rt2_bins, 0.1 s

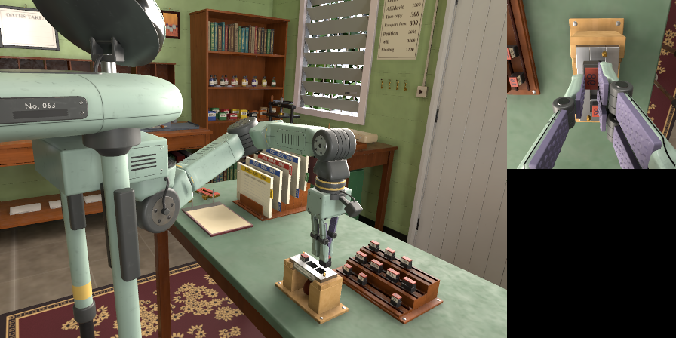R 492 -319 141, 1 -1 -100, -98 20 -1, 12. Base. Camera -141 -730 534, 67 69 -27, 73 -69 4

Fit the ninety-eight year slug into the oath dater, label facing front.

0 127 128 128 128 128 128 254 128 128 128
